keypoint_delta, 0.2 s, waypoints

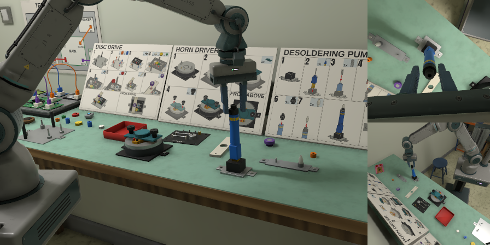R 106 335 1079, 0 100 0, -99 0 -15, 35. Base. Camera 518, -2 32 95, 100 8 0

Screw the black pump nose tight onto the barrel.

R500500500489500526512500474 B500500500
